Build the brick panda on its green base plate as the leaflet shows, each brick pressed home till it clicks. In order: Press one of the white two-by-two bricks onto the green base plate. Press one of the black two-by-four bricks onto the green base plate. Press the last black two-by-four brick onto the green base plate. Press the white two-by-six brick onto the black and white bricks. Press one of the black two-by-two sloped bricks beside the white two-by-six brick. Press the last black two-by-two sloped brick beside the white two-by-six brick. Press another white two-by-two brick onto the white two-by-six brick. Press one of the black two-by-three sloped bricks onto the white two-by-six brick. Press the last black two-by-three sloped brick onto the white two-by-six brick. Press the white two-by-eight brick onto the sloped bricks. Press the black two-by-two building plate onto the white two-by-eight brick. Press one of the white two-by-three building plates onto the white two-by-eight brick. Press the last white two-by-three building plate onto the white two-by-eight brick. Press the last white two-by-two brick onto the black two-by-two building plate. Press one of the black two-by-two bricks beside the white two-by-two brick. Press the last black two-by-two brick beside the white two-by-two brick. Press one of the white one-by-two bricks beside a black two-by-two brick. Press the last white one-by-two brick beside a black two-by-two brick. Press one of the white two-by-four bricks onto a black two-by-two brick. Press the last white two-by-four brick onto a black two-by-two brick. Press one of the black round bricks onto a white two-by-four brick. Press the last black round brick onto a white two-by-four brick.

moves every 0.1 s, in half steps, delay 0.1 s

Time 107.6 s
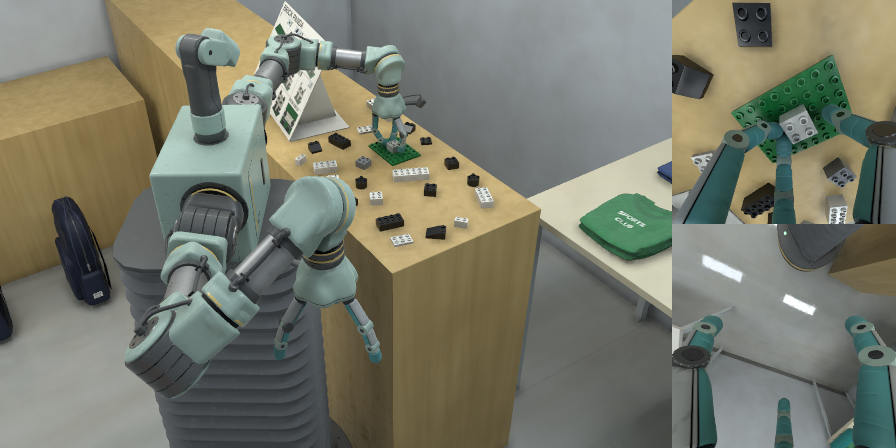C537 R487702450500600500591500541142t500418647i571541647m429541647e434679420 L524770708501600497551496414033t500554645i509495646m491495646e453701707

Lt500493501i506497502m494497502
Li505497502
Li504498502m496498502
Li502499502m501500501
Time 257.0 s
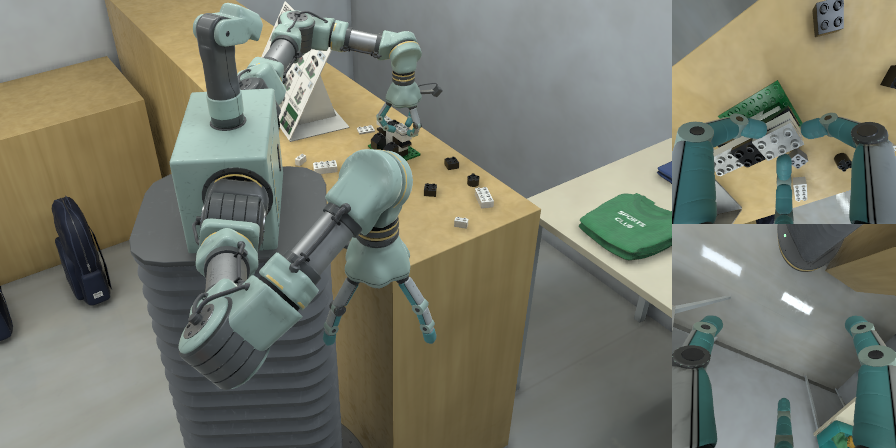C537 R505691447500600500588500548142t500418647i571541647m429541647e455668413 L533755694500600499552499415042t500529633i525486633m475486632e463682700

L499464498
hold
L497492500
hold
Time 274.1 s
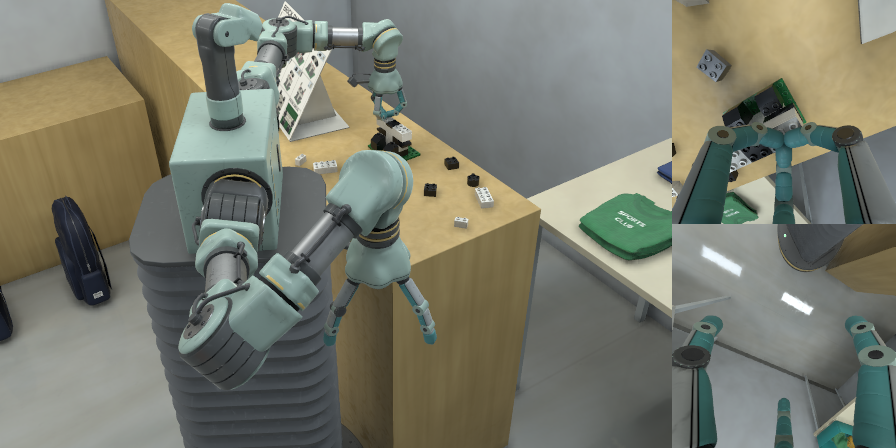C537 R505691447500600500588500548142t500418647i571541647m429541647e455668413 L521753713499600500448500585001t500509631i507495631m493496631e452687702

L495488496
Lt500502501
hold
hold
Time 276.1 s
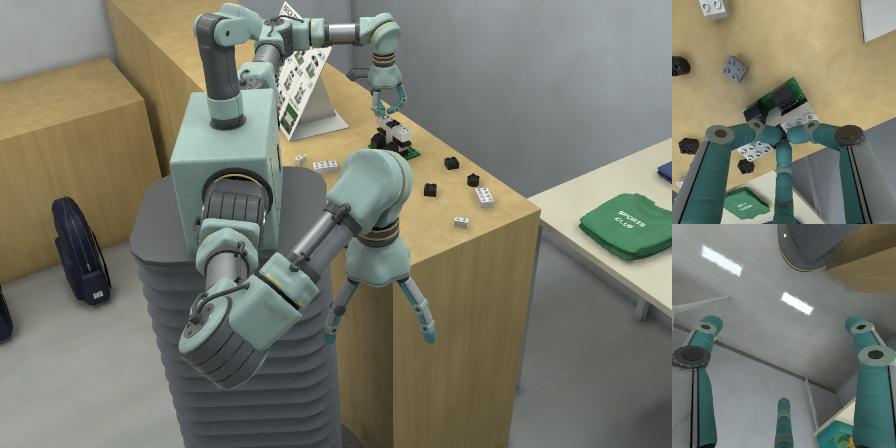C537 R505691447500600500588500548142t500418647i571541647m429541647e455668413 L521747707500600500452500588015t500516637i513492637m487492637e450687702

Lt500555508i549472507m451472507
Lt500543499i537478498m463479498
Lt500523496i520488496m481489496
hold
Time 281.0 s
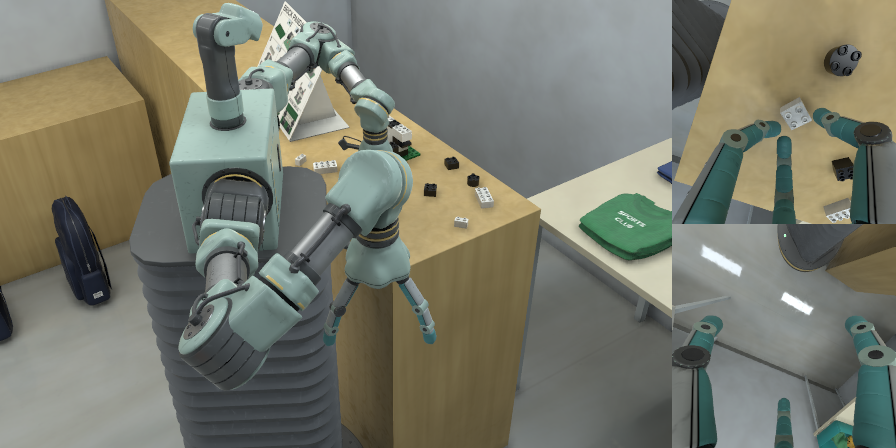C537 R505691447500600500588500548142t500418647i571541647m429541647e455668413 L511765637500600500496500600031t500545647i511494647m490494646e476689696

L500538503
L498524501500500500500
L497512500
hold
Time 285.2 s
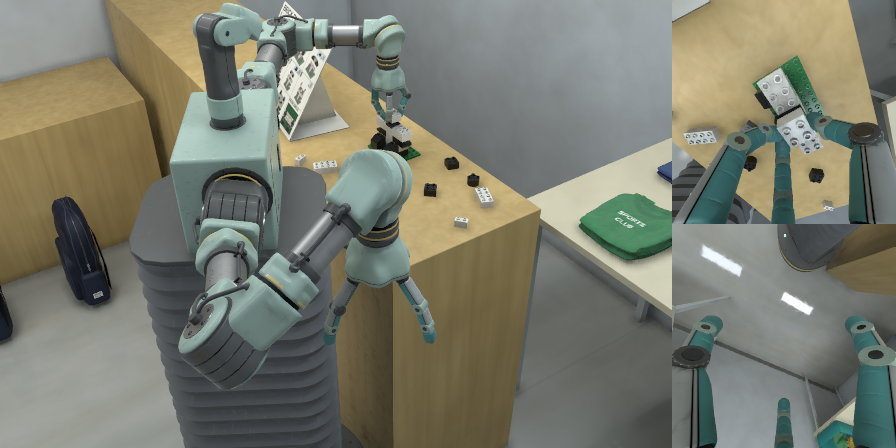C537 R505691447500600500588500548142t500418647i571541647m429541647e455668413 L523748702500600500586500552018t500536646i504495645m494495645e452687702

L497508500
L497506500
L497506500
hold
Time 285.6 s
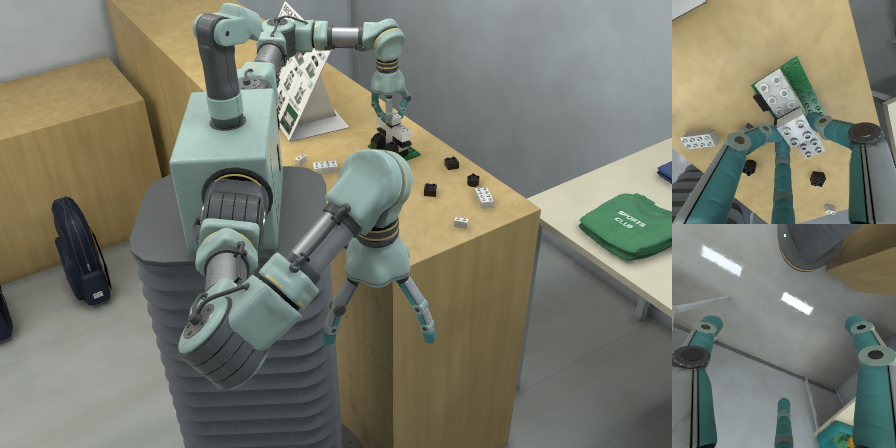C537 R505691447500600500588500548142t500418647i571541647m429541647e455668413 L523749702501600501586499551018t500536646i504495645m494495645e452687702

hold
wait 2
L497506500498500501500
L496512501
L496518501498500504500
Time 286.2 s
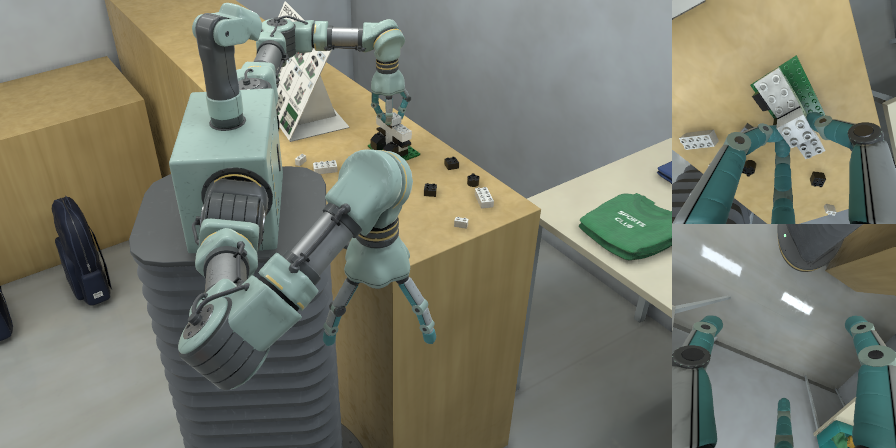C537 R505691447500600500588500548142t500418647i571541647m429541647e455668413 L523750702501600501586499551018t500536646i504495645m494495644e452687702

L494522502
hold
hold
L497508502498500501500
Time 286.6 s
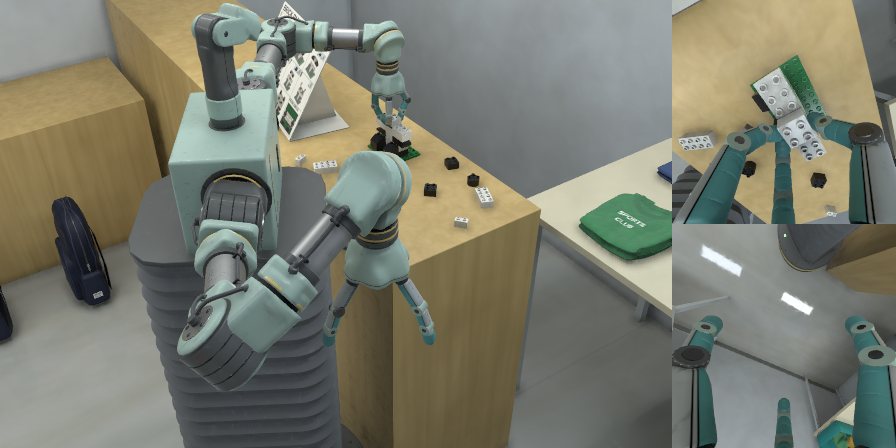C537 R505691446500600500588500548142t500418647i571541647m429541647e455668413 L523751702501600501586499551018t500537646i504495644m494495644e452687702

L498500501500500500500
hold
L498500501
L497500500500500500500
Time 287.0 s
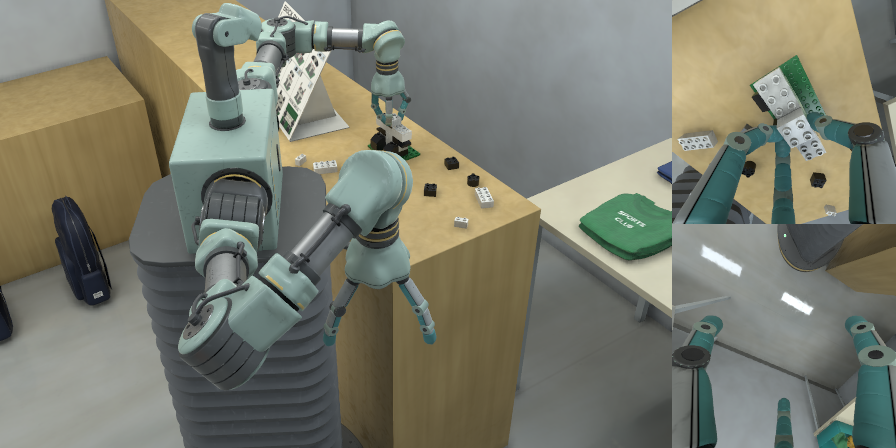C537 R505691447500600500588500548142t500418647i571541647m429541647e455668413 L523750702501600501586498551018t500537646i504495644m494495644e452687702

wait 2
Lt500497499i495505496m505505497
Lt500516499i506499502m496499502
Lt500517499m496499502
Lt500517499
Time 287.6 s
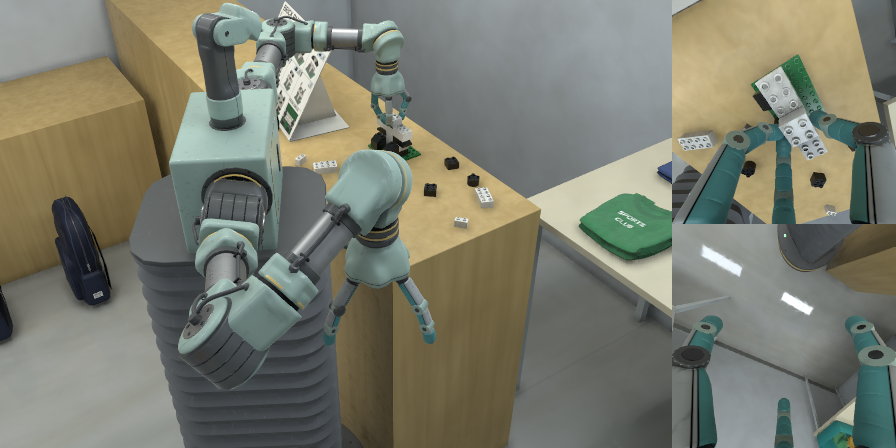C537 R505691447500600500588500548142t500418647i571541647m429541647e455668413 L523751702501600501586498551026t500545646i507495645m493495645e452687702

L500498500t500502500
Lt500493501
Lt500491501
Lt500494501
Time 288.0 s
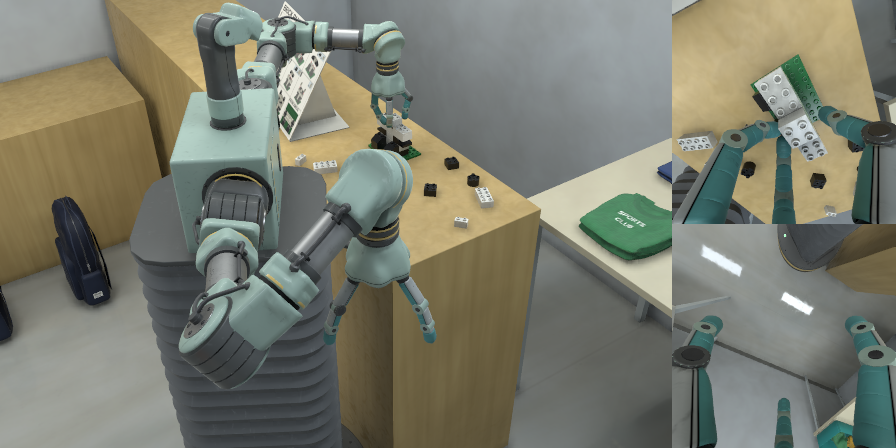C537 R505691447500600500588500548142t500418647i571541647m429541647e455668413 L523751702501600501586499551032t500549646i510494646m491494646e452687702

hold
hold
Lt500499500
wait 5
L498496497
hold
hold
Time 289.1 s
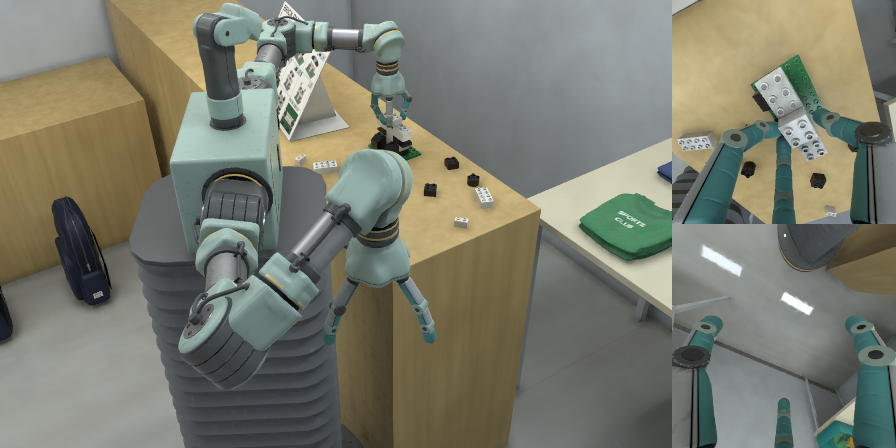C537 R505691447500600500588500548142t500418647i571541647m429541647e455668413 L523751702501600501586499551029t500545646i510494646m490494646e452687702

hold
L498468497
L500444490500502500500
L517446463500506500500
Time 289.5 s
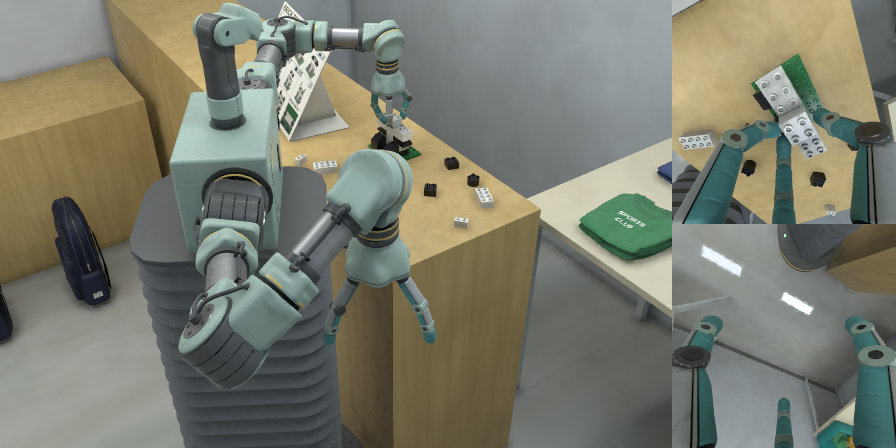C537 R505691447500600500588500548142t500418647i571541647m429541647e455668413 L523747702501600501586498551029t500545646i510494646m490494646e452687702

L536474434500512500500
L556510413498516501500
L564534412498518501500
L576546421500520503500
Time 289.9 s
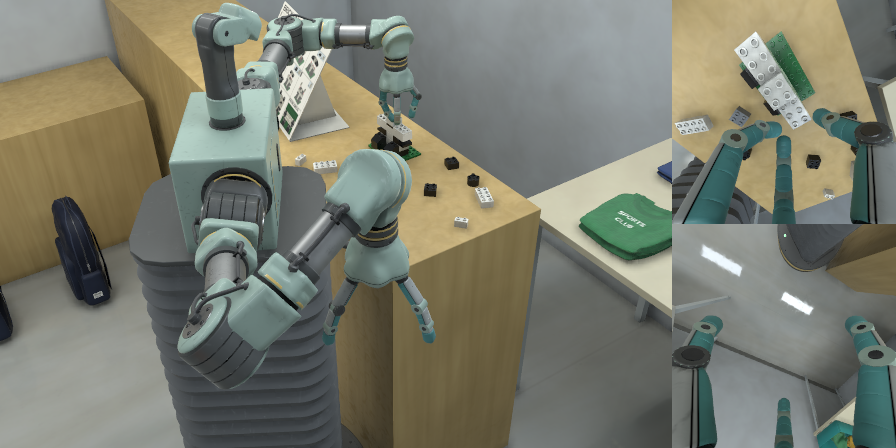C537 R505691447500600500588500548142t500418647i571541647m429541647e455668413 L530745692501600500589499545029t500545646i510494646m490494646e457686701

L585550436500520500500
L593550455500520500500
L598550471500520500500e607510460
L593546485500518500500
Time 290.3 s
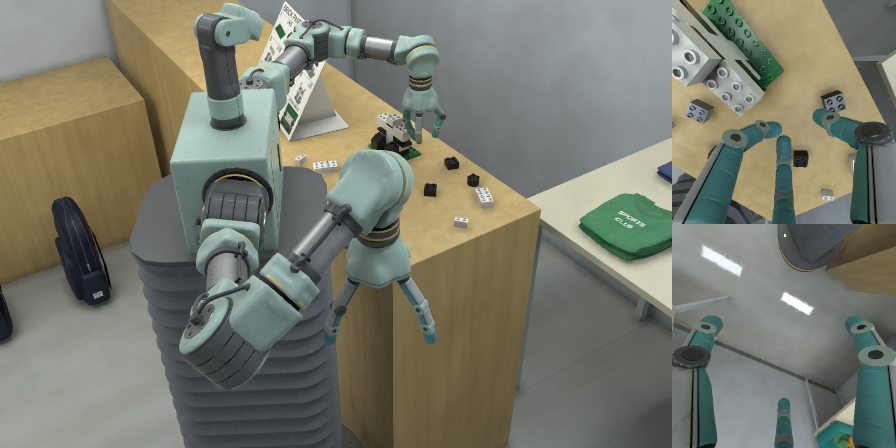C537 R505691447500600500588500548142t500418647i571541647m429541647e455668413 L545754681500600500594500534029t500545646i510494646m490494646e473688697

L582544490500516500500
L559540497499512498500
L538538497502510499500
L517522500
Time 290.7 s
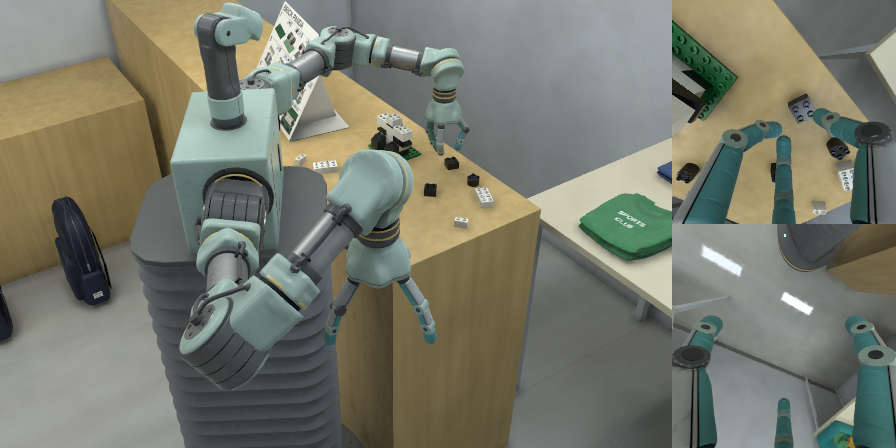C537 R505691447500600500588500548142t500418647i571541647m429541647e455668413 L558762680499600500597501525029t500545646i510494646m490494646e489690690

L506510498
L498500501499500498500
hold
hold
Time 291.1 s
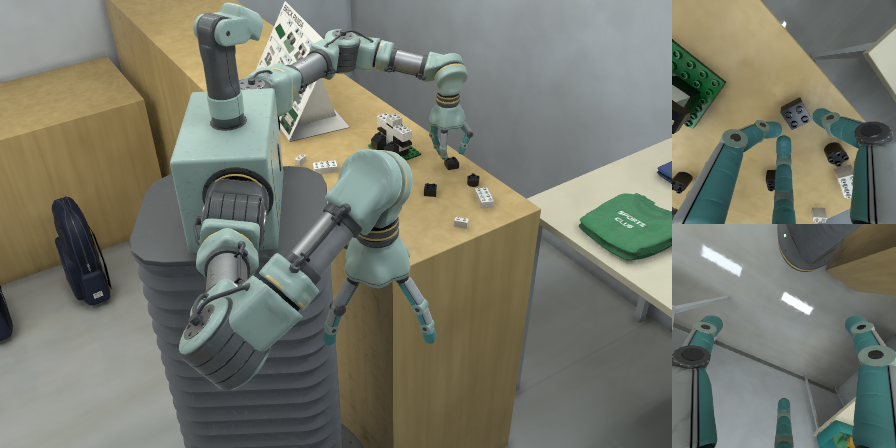C537 R505691447500600500588500548142t500418647i571541647m429541647e455668413 L560764679500600500597500524029t500545646i510494646m490494646e491692688

L500514500500502500500
L500528500500504500500
L499540498
L497538500
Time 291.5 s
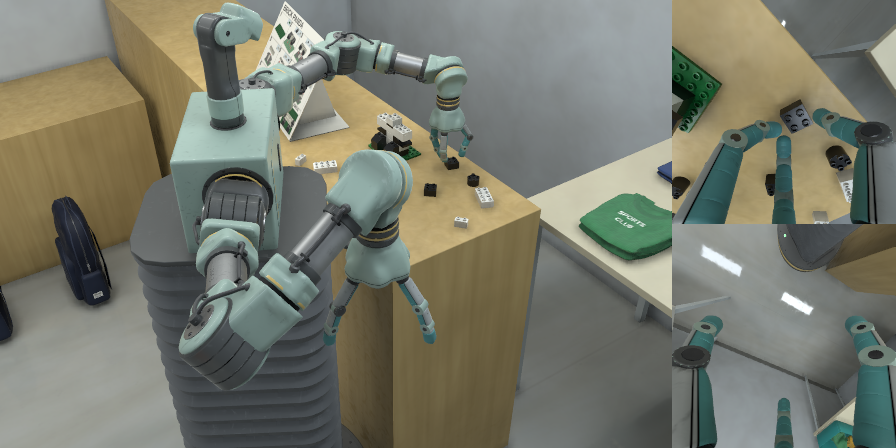C537 R505691447500600500588500548142t500418647i571541647m429541647e455668413 L560768680499600500597501523029t500545646i510494646m490494646e492693688

L497526500
hold
hold
hold
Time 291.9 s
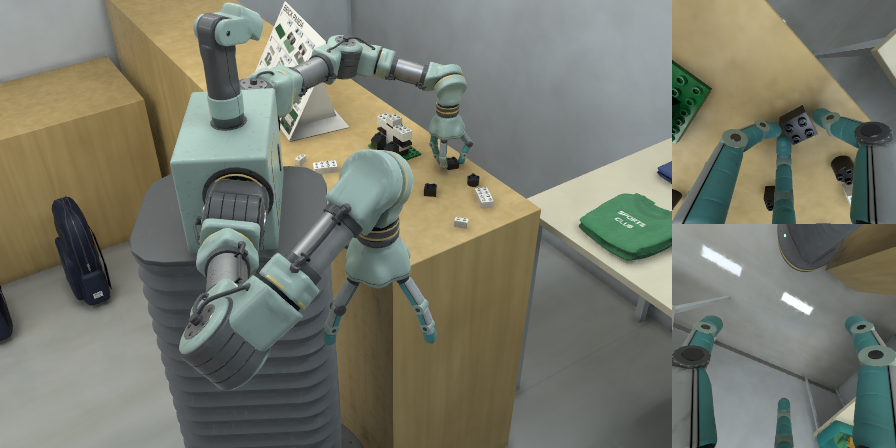C537 R505691447500600500588500548142t500418647i571541647m429541647e455668413 L560772680500600500598500522029t500545646i510494646m490494646e492695688

Lt500496500m499500500
Lt500488500
hold
Lt500492500
Lt500494498i489508494m511507494
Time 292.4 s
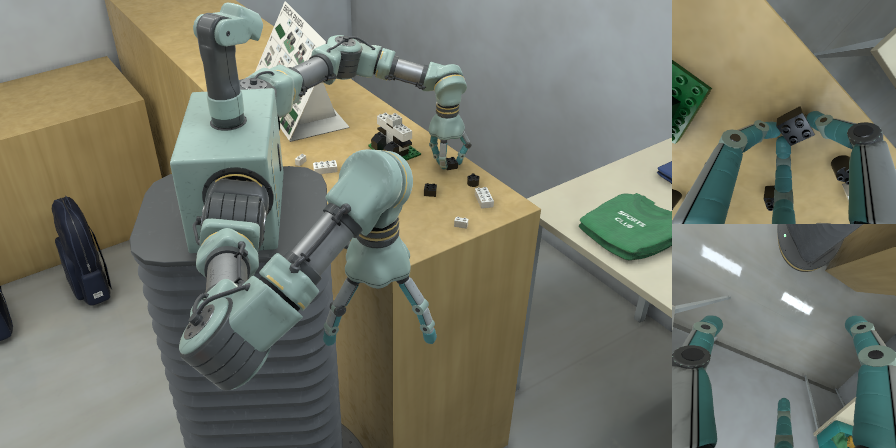C537 R505691447500600500588500548142t500418647i571541647m429541647e455668413 L560772679500600500598500522025t500537647i510493646m490493647e492695688

Lt500485495i479514485m521514485
Lt500477491i473518477m528518477
L497492500t500476491i477515480m523515481
L497464500500498500500t500475491i476515481m524515481
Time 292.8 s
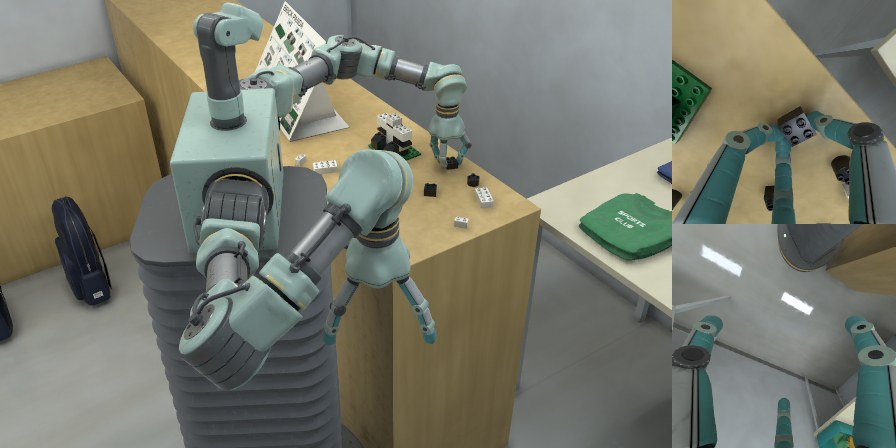C537 R505691447500600500588500548142t500418647i571541647m429541647e455668413 L560772680500600500598500522018t500538647i505496644m495496644e492695688

L497430502502496499500
L494396505502492499500
L486380508500488500500i476516480
L475376516500486500500
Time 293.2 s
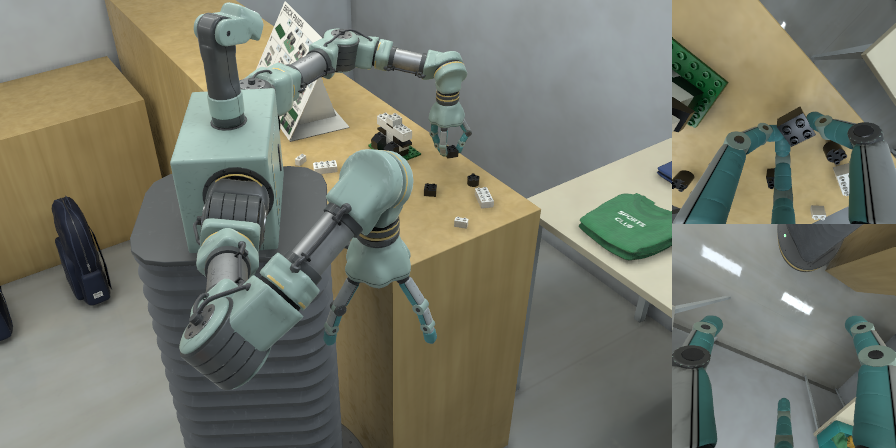C537 R505691447500600500588500548142t500418647i571541647m429541647e455668413 L560761680500600500597500525018t500537646i505495645m495495645e491691689

L462382525500484500500
L440408543500484500500
L418438557498482501500
L403470570498482501500
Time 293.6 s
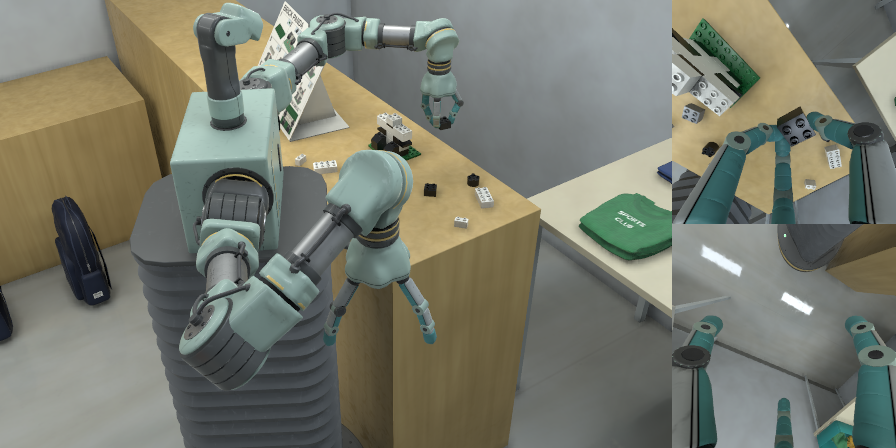C537 R505691447500600500588500548142t500418647i571541647m429541647e455668413 L553742685501600500594499534018t500537646i505495645m495495645e484683692

L395488576498482501500
L393496577501484502500
L393498575501484502500
L402500569501484502500
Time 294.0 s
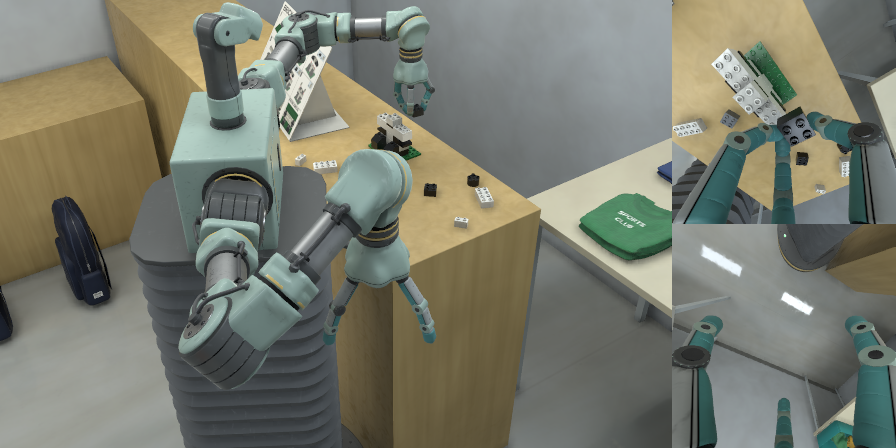C537 R505691447500600500588500548142t500418647i571541647m429541647e455668413 L535740698500600500590500543018t500537646i505495645m495495645e467683699

L413504560500486500500
L432514546500490500500
L452520532500492500500
L473518517
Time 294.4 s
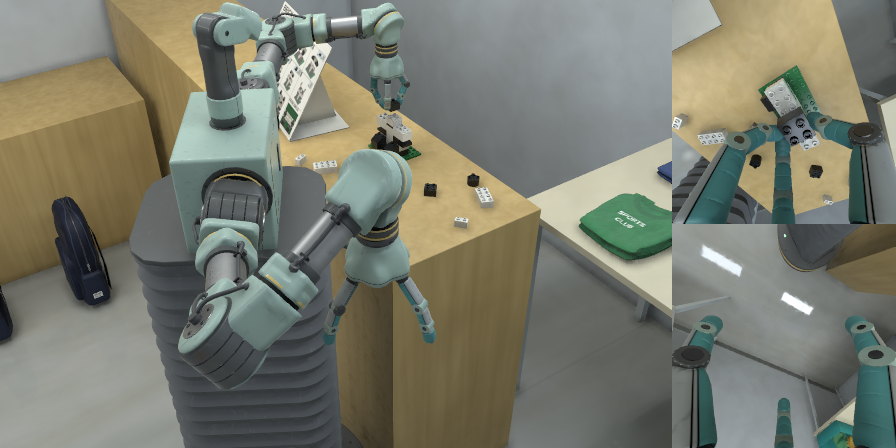C537 R505691447500600500588500548142t500418647i571541647m429541647e455668413 L521741708500600500586500550018t500537646i505495645m495495645e452686702

hold
hold
hold
hold
L497500500500504497500
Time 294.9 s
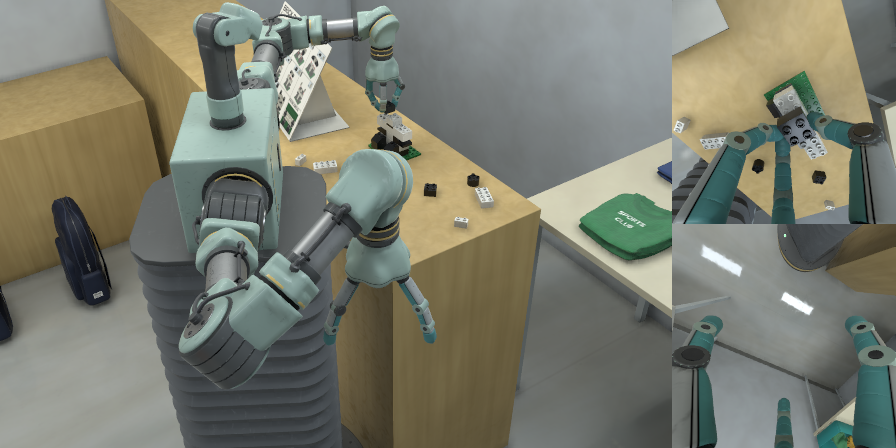C537 R505691447500600500588500548142t500418647i571541647m429541647e455668413 L519744709500600500586500552018t500537646i505495645m495495645e449687702

L497504502501506494500
L497516502
L497524500
L498524497
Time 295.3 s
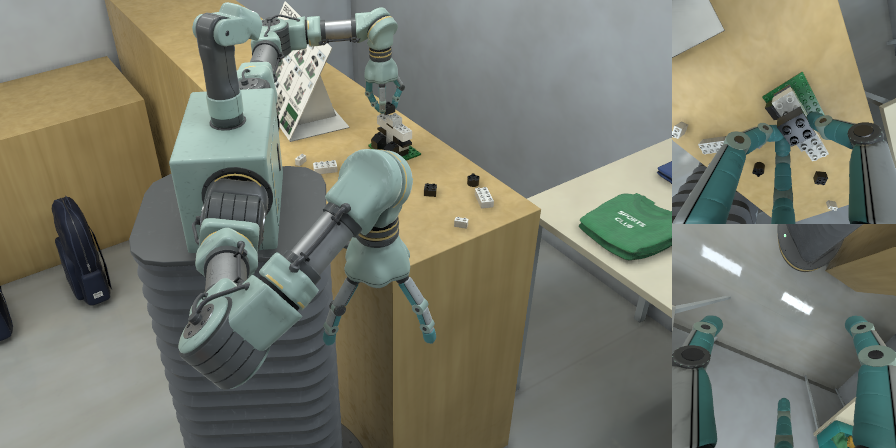C537 R505691447500600500588500548142t500418647i571541647m429541647e455668413 L519745710502600500587498549018t500537646i505495645m495495645e448687702

L499518498
L499510498
L498508497
hold
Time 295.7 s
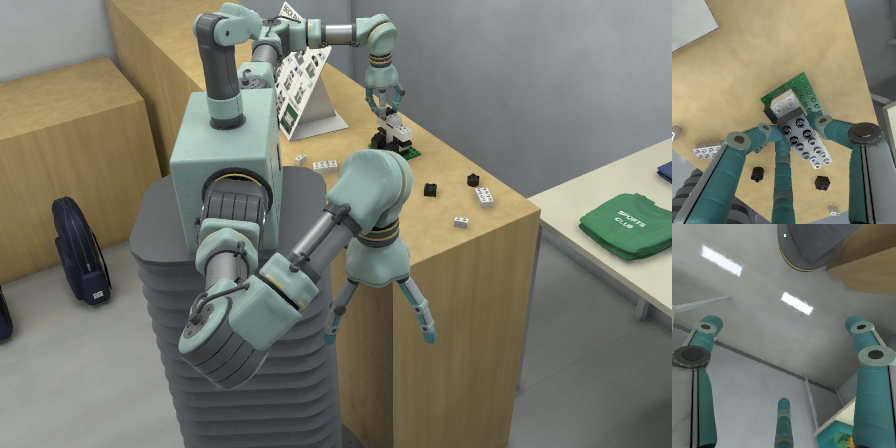C537 R505691447500600500588500548142t500418647i571541647m429541647e455668413 L519749710502600500587498549018t500537646i505495645m495495645e448687702

hold
Lm524515480
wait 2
L497504500
L496512501500500503500
L494518502498500504500
